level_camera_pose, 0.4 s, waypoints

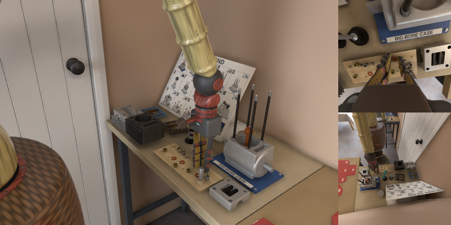R 108 532 722, 1 100 0, 47 0 -88, 21. Base. Camera 562, 0 44 90, 100 0 0
R527633430501600500547500412021 B500500500

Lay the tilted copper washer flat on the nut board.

R527633430500600500548500412014
